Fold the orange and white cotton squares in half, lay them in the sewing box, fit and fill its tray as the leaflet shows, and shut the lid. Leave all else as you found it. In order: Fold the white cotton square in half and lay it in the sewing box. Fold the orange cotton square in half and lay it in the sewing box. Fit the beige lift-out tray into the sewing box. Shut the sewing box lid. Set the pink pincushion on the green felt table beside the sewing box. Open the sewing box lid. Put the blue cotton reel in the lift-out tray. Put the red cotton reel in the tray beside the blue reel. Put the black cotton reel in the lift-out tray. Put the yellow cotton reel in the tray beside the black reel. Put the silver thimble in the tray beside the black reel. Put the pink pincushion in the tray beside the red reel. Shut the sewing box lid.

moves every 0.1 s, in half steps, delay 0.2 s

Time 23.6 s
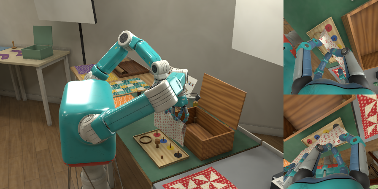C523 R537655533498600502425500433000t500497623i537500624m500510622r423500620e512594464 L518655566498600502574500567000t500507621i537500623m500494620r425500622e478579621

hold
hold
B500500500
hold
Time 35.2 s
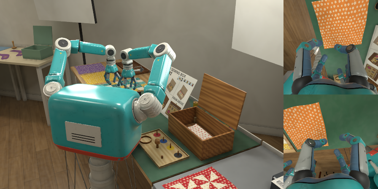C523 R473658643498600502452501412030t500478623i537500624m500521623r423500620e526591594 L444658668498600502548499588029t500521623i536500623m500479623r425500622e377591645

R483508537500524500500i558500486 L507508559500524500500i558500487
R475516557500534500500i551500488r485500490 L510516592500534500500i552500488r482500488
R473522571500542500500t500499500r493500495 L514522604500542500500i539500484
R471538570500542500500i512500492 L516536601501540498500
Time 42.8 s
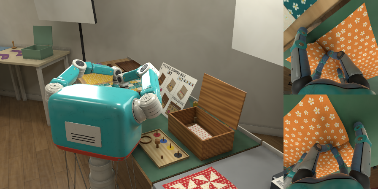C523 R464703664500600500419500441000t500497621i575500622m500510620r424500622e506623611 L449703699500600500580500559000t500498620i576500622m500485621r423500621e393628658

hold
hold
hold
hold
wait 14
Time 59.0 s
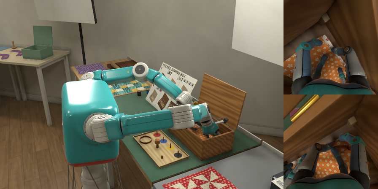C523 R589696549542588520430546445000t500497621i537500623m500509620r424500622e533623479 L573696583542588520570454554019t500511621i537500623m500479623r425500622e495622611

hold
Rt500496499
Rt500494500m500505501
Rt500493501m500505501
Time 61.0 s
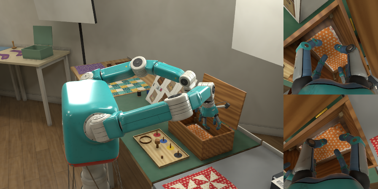C523 R581672545519598510422521441030t500478623i537500623m500522623r424500622e530613480 L564671580518598509579480559029t500521623i537500623m500479623r425500622e493614612

R453454491495442504500 L445484552
R445468493495430504500 L434492569498500503500
R438480496495426504500e491490473 L426496578498500506500
R435494498496426502500e493494474 L425496583498500506500
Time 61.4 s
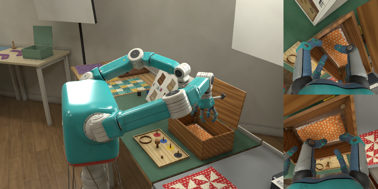C523 R572661543509599509444513418030t500478623i537500623m500522623r424500622e528608477 L554665587512599507580486559029t500521623i537500623m500479623r425500622e490605624

R433502500496426502500e495500475 L425496583497500505500
R435510501496426502500e499506483 L423496581497500505500
R437514502497426501500 L425498583498500506500
R436516504496426500500 L425498583497500508500
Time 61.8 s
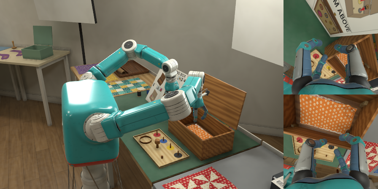C523 R558660542502600509496509401030t500478623i537500623m500522623r424500622e527607472 L538665605509600504580490559029t500521623i537500623m500479623r425500622e480597646

R436516504496426500500 L426496581497500508500e431492574
R435516505496426500500 L425498583498500506500
R437516502496428500500 L426496581498502506500
R436516504496426500500 L425498583497500505500
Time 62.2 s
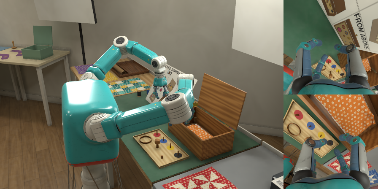C523 R544664543498600506550506414030t500478623i537500623m500522623r424500622e527609469 L521665624504600502580495560029t500521623i537500623m500479623r425500622e465595664

R435516505497426498500e503504507 L425500583497500505500
R436516504498426496500e502502511 L427498579500500504500
R435518501498426496500e504506512 L431498577
R436518504497428498500e507508512 L444498564
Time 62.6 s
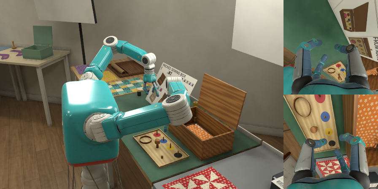C523 R532668544497600503585504447030t500478623i537500623m500522623r424500622e528611470 L507665639501600500580499559029t500521623i537500623m500479623r425500622e447597679

R440518504498432499500 L458498547
R453516503499444497500 L478498524
R466514502499458497500 L493498507
R483506501500476500500
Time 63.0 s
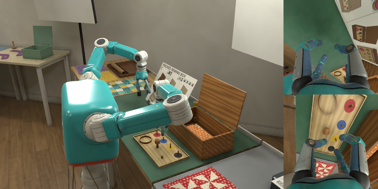C523 R517673544499600500600501505030t500478623i537500623m500522623r424500622e529612473 L494665654500600500580500559029t500521623i537500623m500479623r425500622e431601687

hold
R498498499
hold
hold
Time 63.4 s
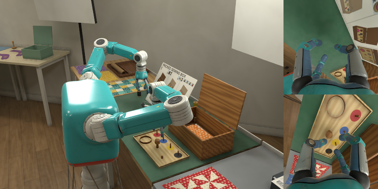C523 R514674544500600500598500520030t500478623i537500623m500522623r424500622e530614474 L494665654500600500580500559029t500521623i537500623m500479623r425500622e430602687

hold
R498498499
R498500499
hold
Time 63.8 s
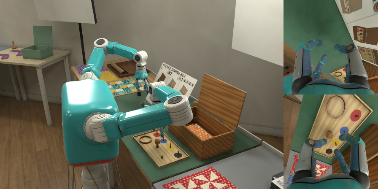C523 R514674544499600500598500520030t500478623i537500623m500522623r424500622e530614474 L494665654500600500580500559029t500521623i537500623m500479623r425500622e430601687

hold
hold
Rt500497501i502500500m500503501
Rt500485504i510500502m500515504r501500500
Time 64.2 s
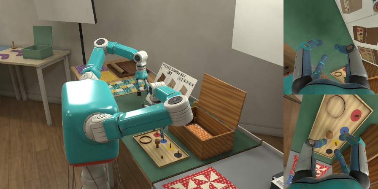C523 R514675544499600500598501520030t500478623i537500623m500522623r424500622e530614474 L494665654500600500580500559029t500521623i537500623m500479623r425500622e430601687

Rt500466505i519500502m500533504r502500501
Rt500460501i530500500m500539501r502500501
Rt500466497i528500498m500538496r502500501
Rt500480496m500525495
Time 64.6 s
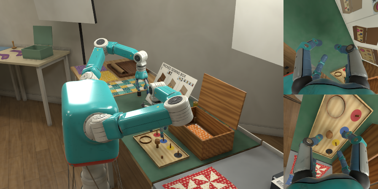C523 R514675544499600500598501520071t500456628i549500626m500541628r426500622e530614474 L494665654500600500580500559029t500521623i537500623m500479623r425500622e430601687

Rt500489497
Rt500494498
Rt500496498
R498510499t500504499i496500499m500496499r505500500
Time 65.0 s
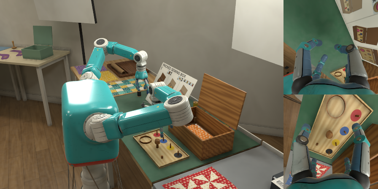C523 R514675544499600500598501520126t500429624i572500623m500571624r427500623e530614474 L494665654500600500580500559029t500521623i537500623m500479623r425500622e430601687

R494534498i495500500m500496500
R491554496t500506500m500496500r505500500
R491564496t500504500i495500500m500495500r505500500
R492562497t500504500r505500500e508530510
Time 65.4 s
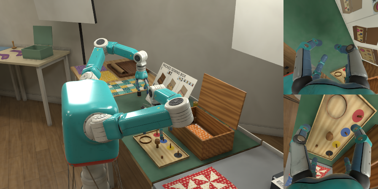C523 R513680544499600500598501520123t500432623i568500623m500568623r432500623e531616474 L494665654500600500580500559029t500521623i537500623m500479623r425500622e430601687

R496554500i496500500m500496500r505500500
R498536499t500503500i496500500m500496500r504500500
R498516499t500503500i496500500m500496500r504500500
Rt500503500i496500500m500496500r504500500
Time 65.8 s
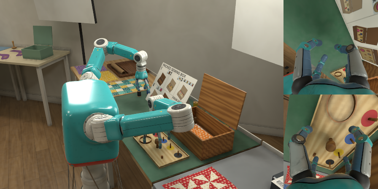C523 R512693544499600500598501520114t500436623i563500623m500563623r438500623e532623476 L494665654500600500580500559029t500521623i537500623m500479623r425500622e430602687

Rt500503500i496500500m500496500r504500500
Rt500503500i496500500m500496500r504500500
Rt500503500i496500500m500496500r505500500
Rt500503500i496500500m500496500r505500500
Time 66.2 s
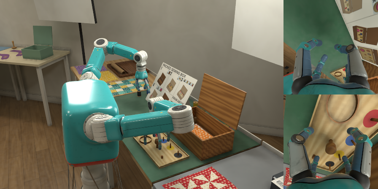C523 R512694544499600500598501520105t500440623i559500623m500559623r442500623e533624476 L494665654500600500580500559029t500521623i537500623m500479623r425500622e430602687

Rt500503500i496500500m500496500r505500500
Rt500504500i496500500m500496500r505500500
Rt500504500i496500500m500496500r505500500
Rt500504500i495500500m500496500r505500500
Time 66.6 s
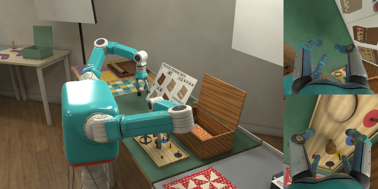C523 R512694544499600500598501520097t500444623i554500623m500554623r447500623e533624476 L494665654500600500580500559029t500521623i537500623m500479623r425500622e430602687

Rt500503500i495500500m500495500r505500500
Rt500503500i495500500m500495500r505500500
Rt500504500i495500500m500495500r505500500
Rt500504500i495500500m500495500r505500500
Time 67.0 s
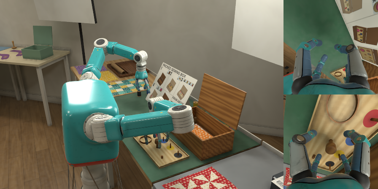C523 R512694544499600500598501520088t500448623i549500623m500550623r453500623e533624476 L494665654500600500580500559029t500521623i537500623m500479623r425500622e430602687

Rt500504500i495500500m500495500r505500500
Rt500504500i495500500m500495500r505500500
Rt500504500i495500500m500495500r505500500
Rt500505500i495500500m500495500r505500500
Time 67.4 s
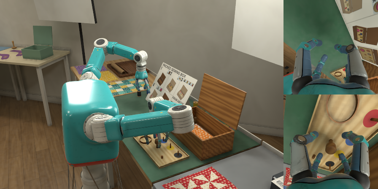C523 R512694544499600500598501519078t500452623i544500623m500544623r458500623e533624476 L494665654500600500580500559029t500521623i537500623m500479623r425500622e430602687

Rt500505500i495500500m500495500r505500500
Rt500505500i495500500m500495500r505500500
Rt500505500i495500500m500495500r505500500
Rt500505500i495500500m500495500r505500500
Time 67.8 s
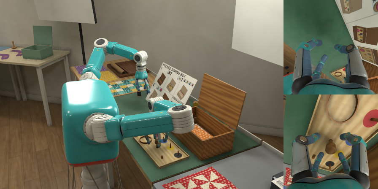C523 R512694544499600500598501519067t500458623i538500623m500539623r463500623e533624476 L494665654500600500580500559029t500521623i537500623m500479623r425500622e430602687

Rt500505500i495500500m500495500r505500500
Rt500505500i494500500m500495500r505500500
Rt500505500i495500500m500494500r505500500
Rt500505500i494500500m500494500r505500500
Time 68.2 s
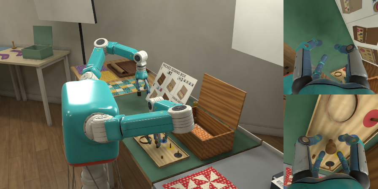C523 R512694544499600500598501519056t500464623i533500623m500533623r469500623e533624476 L494665654500600500580500559029t500521623i537500623m500479623r425500622e430602687

Rt500505500i494500500m500494500r505500500
Rt500505500i494500500m500494500r505500500
Rt500505500i494500500m500494500r505500500
Rt500505500i494500500m500494500r505500500
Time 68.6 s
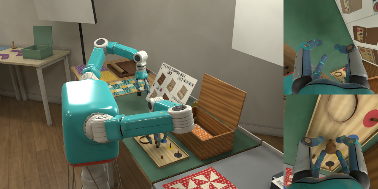C523 R512694544499600500598501520044t500470623i527500623m500527623r474500623e533624476 L494665654500600500580500559029t500521623i537500623m500479623r425500622e430602687

Rt500505500i494500500m500494500r505500500
Rt500505500i494500500m500494500r506500500
Rt500505500i494500500m500496500r506500500
Rt500505500i494500499m500499499r501500499
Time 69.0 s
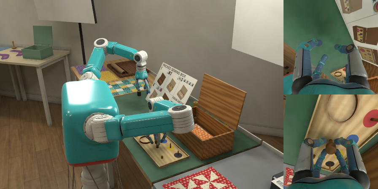C523 R512694544499600500598501520032t500476623i520500624m500521624r479500624e533624476 L494665654500600500580500559029t500521623i537500623m500479623r425500622e430602687

Rt500505500i499500499r500500499
Rt500505500
Rt500505500
Rt500504498i491500497m500491497r509500497
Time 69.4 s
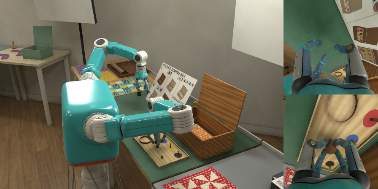C523 R512694544499600500598501519026t500482623i518500624m500521624r479500624e533624476 L494665654500600500580500559029t500521623i537500623m500479623r425500622e430602687

Rt500513492i477500488m500477488r523500488
Rt500521485i467500477m500466478r533500478
R498484499t500523484i466500474m500465475r535500475
R497460501t500522485i467500475
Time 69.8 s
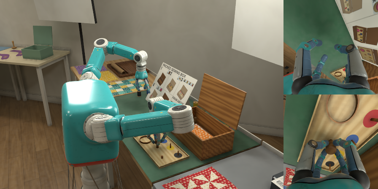C523 R512694544499600500598501520022t500484622i516500623m500520623r481500623e533624476 L494665654500600500580500559029t500521623i537500623m500479623r425500622e430602687

R500434504501502498500t500521486
R501410510
R508398517500502500500
R520398525499502502500
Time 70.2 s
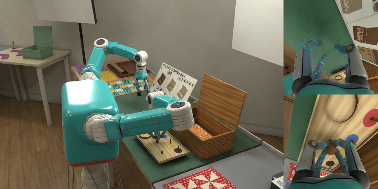C523 R512685544500600500598500519021t500485622i515500622m500519623r481500623e532620476 L494665654500600500580500559029t500521623i537500623m500479623r425500622e430602687

R533408533e489458521
R547424542500502500500e491468532
R558446547e497486541
R569466552e501498546
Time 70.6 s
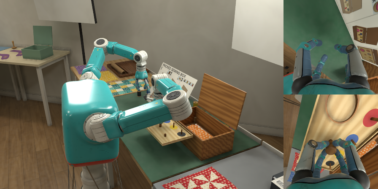C523 R518664551499600500598501518021t500485622i515500622m500519623r481500623e529610478 L494665654500600500580500559029t500521623i537500623m500479623r425500622e430601687

R568482549
R556496539
R535502523t500521487i468501477m500465475r534501476
R515500507i468501476r534501475
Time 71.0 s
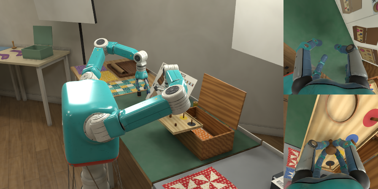C523 R532659561499600500599501517021t500485622i515500622m500519623r481500623e529609488 L494665654500600500580500559029t500521623i537500623m500479623r425500622e430602687

Ri468501476r534501475
Ri468501476r534501475
R497496501i468501476r534501475
R508496498i468502476m500465474r534502475
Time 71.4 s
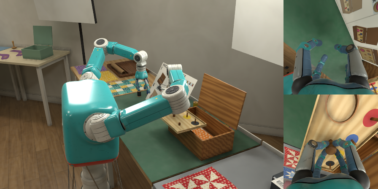C523 R536659563499600500599501517021t500485622i515500622m500519623r481500623e529610491 L494665654500600500580500559029t500521623i537500623m500479623r425500622e430602687

R529496495497500501500i468502476r534502475
R550498489494502501500i468502477r534502476
R565498488494502501500i468502477r534502476
R575498487494502501500i468502477r534502476
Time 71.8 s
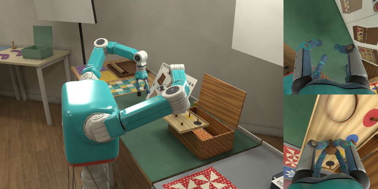C523 R540659563499600499599501517021t500485622i515500622m500519623r481500623e530611491 L494665654500600500580500559029t500521623i537500623m500479623r425500622e430602687

R578498486494502501500i468502476r534502475
R573500487496500500500i468502476r534502475
R564502489496500500500i468502476r534502475
R546508492494500501500i468502476r534502475
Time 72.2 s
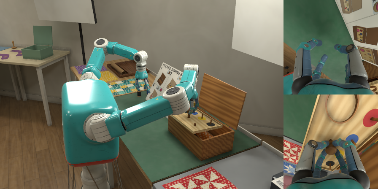C523 R557660560497600495599504515021t500485622i515500622m500519623r481500623e530613495 L494665654500600500580500559029t500521623i537500623m500479623r425500622e430602687

R524518496i468502476r534502475
R506518502499500502500i468502477r534502476
R498508503t500520487i468502477m499465474r534502476
R496500507i468503477m499465474r534503476
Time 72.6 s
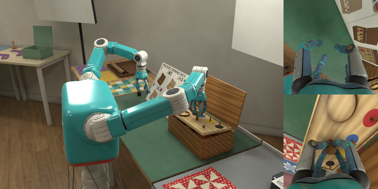C523 R566664558496600492599505515021t500485622i515500622m500519623r481500623e530616501 L494665654500600500580500559029t500521623i537500623m500479623r425500622e430602687

R495496508i468503476m499465474r534503475
R494498506i468503476m499465474r534503475
R497504501503500499500i468503477m499465474r534503476
R499508497506500502500i468503477m499465474r534503475
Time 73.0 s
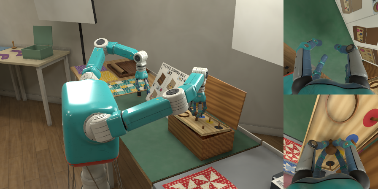C523 R565665560495600492599506515021t500485622i515500622m500519623r481500623e530617502 L494665654500600500580500559029t500521623i537500623m500479623r425500622e430602687

R500508496506500502500i468503477m499465474r534503475
R499504497503500502500i468503477m499465474r534503475
Ri468503477m499465474r534503475
Ri468503476r534503475
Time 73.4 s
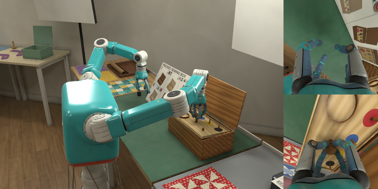C523 R565667560494600495599506515021t500485622i515500622m500519623r481500623e531619500 L494665654500600500580500559029t500521623i537500623m500479623r425500622e430602687

Ri468503476m499465473r534503475
Ri468503477m499464473r534503475
R503496502i468503477m499464473r534503475
R513498506500502500500i468503477m499464473r534503475
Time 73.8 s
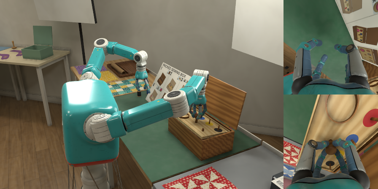C523 R565667560494600495599507515021t500485622i515500622m500519623r481500623e531619500 L494665654500600500580500559029t500521623i537500623m500479623r425500622e430602687

R513504506502502497500i468503477m499464473r534503475
R503514502503500492500i468503477m499464473r534503475
R497522498505500489500i468503477m499465473r534503475
R497532498505500489500i468503477m499465473r535503475
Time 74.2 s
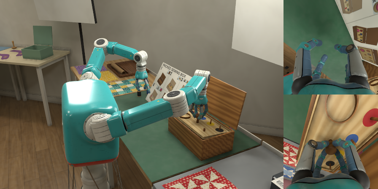C523 R567668561495600496599506515021t500485622i515500622m500519623r481500623e531620502 L494665654500600500580500559029t500521623i537500623m500479623r425500622e430602687

R495540497504500491500i468503477m499465474r534503475
R498540496503500492500i468503477m499465474r535503475
R499536497i468503477m499465474r535503475
R498526499501502498500i468503477m499465474r535503475
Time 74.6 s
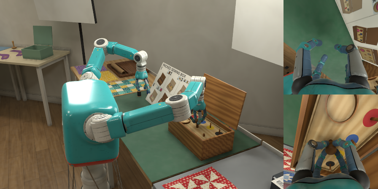C523 R567675560502600499599499515021t500485622i515500622m500519623r481500623e532622496 L494665654500600500580500559029t500521623i537500623m500479623r425500622e430602687

R498516499i468503477m499465473r534503475e501502498
R500510500t500520488i468504477m499465474r535503475
R498504499i468504477m499465474r535503475
R498504499i468504478m499465474r534503476
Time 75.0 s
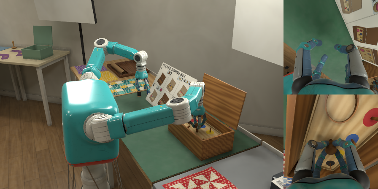C523 R567682560503600499599497514021t500485622i515500622m500519623r481500623e533625495 L494665654500600500580500559029t500521623i537500623m500479623r425500622e430601687

Ri468504477m499465474r535504475
Ri468504477m499465474r534504475
Ri468504477m499465474r535504475
R500496500i468504477m499465474r534504475
Ri468504477m499465474r534504475
Ri468504478m499465473r535504475
Ri469504478m499464473r535504475
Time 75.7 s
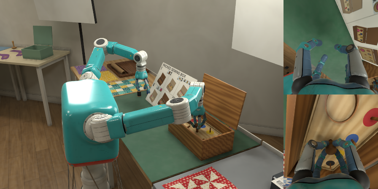C523 R567682560503600500599497514021t500485622i515500622m500519623r481500623e533625495 L494665654500600500580500559029t500521623i537500623m500479623r425500622e430601687

R498496499i469504478m499465473r535504475
Ri468504478m499465474r535504475
Ri468504478m499465474r535504475
Ri468504478m499465474r535504475
Rt500514492i476502486m499473484r526502484
Rt500504498i492501497m500491497r509501497
Rt500499500i501500500m500501500r499500500
Rt500498500i502500500m500502500r498500500
Rt500497499i503500499m500503499r497500499
Rt500496500i505500500m500503500r496500500
